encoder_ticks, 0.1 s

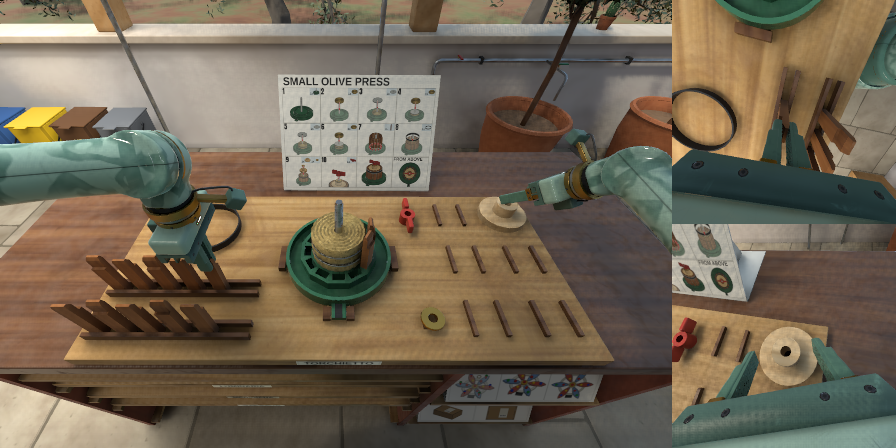R joints 45 50 -28 74 88 -70 -1, 624 -422 115, 60 25 -77, 38 -92 0, 75. L joints 100 51 -105 115 115 -94 1, 426 229 135, 0 0 -100, -100 0 0, 8. Torso joints 358. Base. Head 0 48. Camera 138 0 553, 67 0 -74, 0 -100 0
2564,2617,1732,2891,3054,1247,2034,75,3180,2630,857,3353,3360,980,2064,8,358,0,0,2048,2047,2593

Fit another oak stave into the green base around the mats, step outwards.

2564,2617,1732,2891,3054,1248,2034,75,3183,2631,857,3355,3363,979,2066,0,358,0,0,2048,2048,2593
